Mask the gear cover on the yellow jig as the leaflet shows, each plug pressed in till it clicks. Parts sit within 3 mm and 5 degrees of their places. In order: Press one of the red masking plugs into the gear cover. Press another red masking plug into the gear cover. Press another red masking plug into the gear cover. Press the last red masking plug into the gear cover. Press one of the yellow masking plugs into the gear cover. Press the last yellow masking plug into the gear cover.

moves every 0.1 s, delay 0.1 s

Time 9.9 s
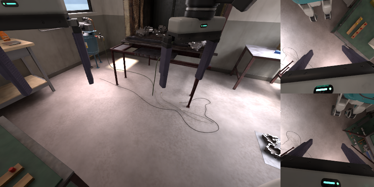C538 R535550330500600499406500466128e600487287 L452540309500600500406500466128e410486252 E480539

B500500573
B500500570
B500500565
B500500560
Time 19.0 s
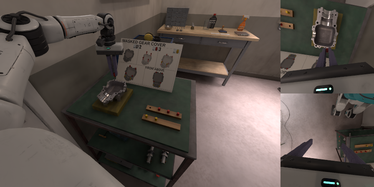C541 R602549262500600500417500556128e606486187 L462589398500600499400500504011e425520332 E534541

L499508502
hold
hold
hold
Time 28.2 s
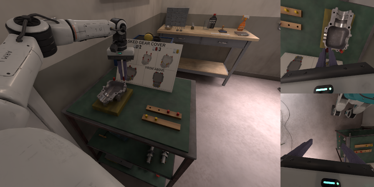C541 R602549262500600500417500556128e606486187 L477592392500600500400500503011e430521334 E534541

L500508501
L500508500
L500509500
L500510500
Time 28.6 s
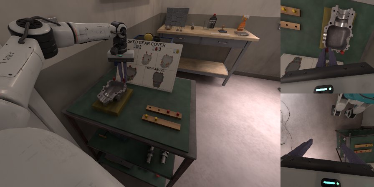C541 R602549262500600500417500556128e606486187 L477596392500600500400500504011e430522334 E534541

L500512500
L500513500
L500510500
L500504500
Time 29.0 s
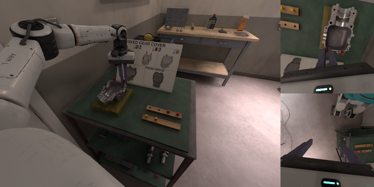C541 R602549262500600500417500556128e606486187 L477598393500600501400500504011e430523335 E534541

L500501500
L500499500
L500498500
hold
hold
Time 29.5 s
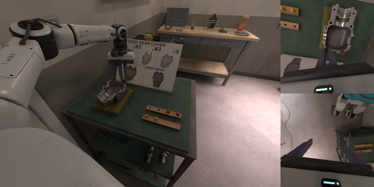C541 R602549262500600500417500556128e606486187 L477597392500600500400500504011e430523334 E534541

L500499500500500500521
hold
hold
hold
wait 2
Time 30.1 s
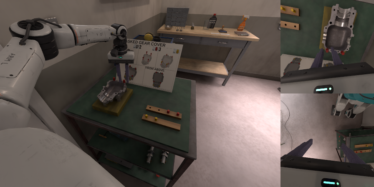C541 R602549262500600500417500556128e606486187 L477597392500600500400500504032e430523334 E534541

L500500500
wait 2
L500492500
L501484499
L507480495
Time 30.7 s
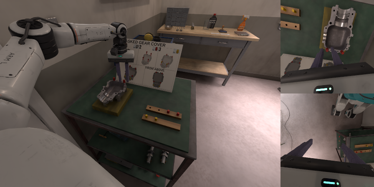C541 R602549262500600500417500556128e606486187 L477595392500600500400500504032e430523334 E534541

L515480490
L525483483e509487499
L535488476
L540493472
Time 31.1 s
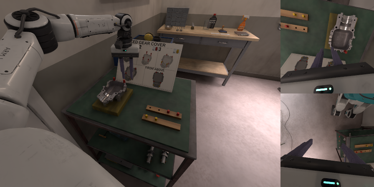C541 R602549262500600500417500556128e606486187 L486587387500600500400500504032e432518333 E534541

L541498471
L542502472
L541505472
L541508471e524496501
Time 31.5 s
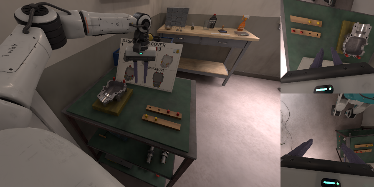C541 R602549262500600500417500556128e606486187 L504586374500600500400500504032e439515334 E534541

L541510471e526496500
L540513473
L539516474
L537520474
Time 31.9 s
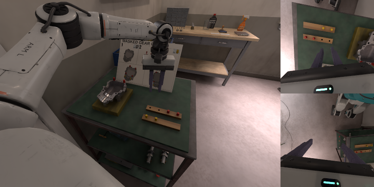C541 R602549262500600500417500556128e606486187 L522591361500600500400500504032e451514334 E534541

L535525476
L529531480
L523533485
L513528492
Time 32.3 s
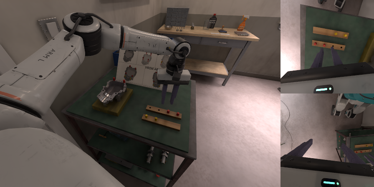C541 R602549262500600500417500556128e606486187 L536604351500600500400500504032e464519334 E534541

L505520497e507507500
L501511499
hold
L499500500
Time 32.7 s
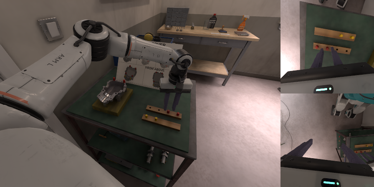C541 R602549262500600500417500556128e606486187 L539611350500600500400500504032e468523334 E534541

hold
L500500500
L500505500
L500511500
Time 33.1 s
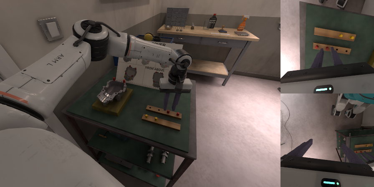C541 R602549262500600500417500556128e606486187 L538611350500600500400500504032e468523334 E534541

L500513500
L500511500
L500507500
L500504500
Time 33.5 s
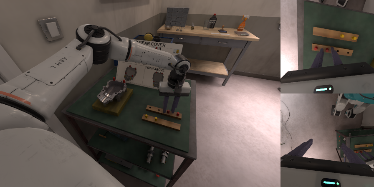C541 R602549262500600500417500556128e606486187 L538616350500600500400500504032e468526334 E534541

hold
hold
L500500500500500500468
hold
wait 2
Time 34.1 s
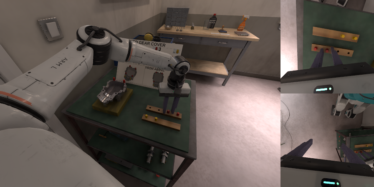C541 R602549262500600500417500556128e606486187 L538617350500600500400500504032e469526334 E534541

hold
hold
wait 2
L500492500
L499483501
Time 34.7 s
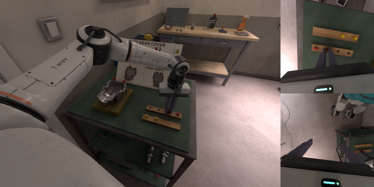C541 R602549262500600500417500556128e606486187 L538617350500600500400500504011e469526334 E534541

L494471502
L487463503
L476461506
L465465508e466480500
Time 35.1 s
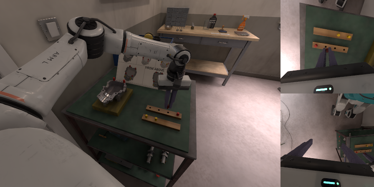C541 R602549262500600500417500556128e606486187 L536605351500600500400500504011e464520334 E534541

L458471511e461483499
L454477512
L452482512
L451485512
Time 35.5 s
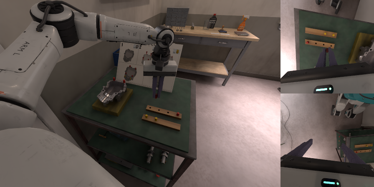C541 R602549262500600500417500556128e606486187 L518592355501600500400501504011e446513334 E534541

L450488513
L449491513
L449493513e462504489
L449495513e464506488
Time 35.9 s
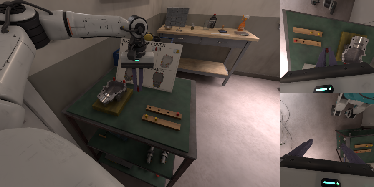C541 R602549262499600500417500556128e606486187 L496586361501600500400501504011e426515331 E534541

L449497513e465509487
L449499514e467511486
L449502513e470513486
L450505513
